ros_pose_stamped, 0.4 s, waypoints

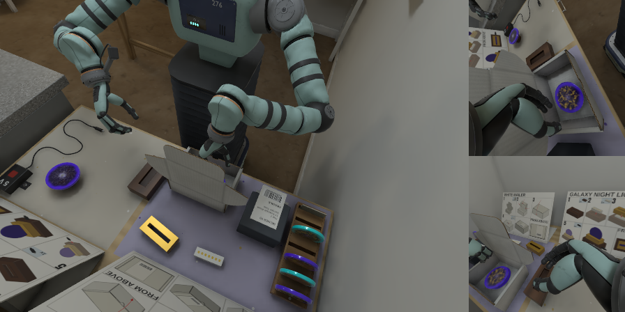R 490 -44 207, -16 70 -70, 98 5 -17, 28, tips 12 19 104, 18 59 106, 3 60 105. L 477 210 137, 2 49 -87, -49 77 42, 28, tips 13 -19 105, 18 -59 105, 3 -60 105. Base. Camera 792 312 704, -54 -11 -84, -36 93 10
right_pose: {position: {x: 0.4901, y: -0.0441, z: 0.2069}, orientation: {x: -0.657, y: -0.645, z: -0.205, w: 0.332}}
right_gripper: {position: 0.0276}
right_thumb: {thumb_x: 0.0121, thumb_y: 0.0193, thumb_z: 0.1044}
right_index: {index_x: 0.0178, index_y: 0.0593, index_z: 0.1056}
right_middle: {middle_x: 0.0034, middle_y: 0.0598, middle_z: 0.1051}
left_pose: {position: {x: 0.4771, y: 0.2103, z: 0.1366}, orientation: {x: -0.242, y: 0.937, z: 0.241, w: 0.073}}
left_gripper: {position: 0.0285}
left_thumb: {thumb_x: 0.0127, thumb_y: -0.0188, thumb_z: 0.1045}
left_index: {index_x: 0.0178, index_y: -0.0595, index_z: 0.1053}
left_middle: {middle_x: 0.0030, middle_y: -0.0604, middle_z: 0.1051}
base: {forward: 0.0000, left: 0.0000, turn_left: 0.000}

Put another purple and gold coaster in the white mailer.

right_pose: {position: {x: 0.4899, y: -0.0431, z: 0.2069}, orientation: {x: -0.657, y: -0.645, z: -0.204, w: 0.331}}
right_gripper: {position: 0.0277}
right_thumb: {thumb_x: 0.0122, thumb_y: 0.0191, thumb_z: 0.1045}
right_index: {index_x: 0.0177, index_y: 0.0588, index_z: 0.1056}
right_middle: {middle_x: 0.0035, middle_y: 0.0600, middle_z: 0.1052}
left_pose: {position: {x: 0.4833, y: 0.3504, z: 0.1541}, orientation: {x: -0.395, y: 0.886, z: 0.240, w: 0.043}}
left_gripper: {position: 0.0294}
left_thumb: {thumb_x: 0.0128, thumb_y: -0.0183, thumb_z: 0.1047}
left_middle: {middle_x: 0.0030, middle_y: -0.0600, middle_z: 0.1052}
base: {forward: 0.0000, left: 0.0001, turn_left: 0.000}
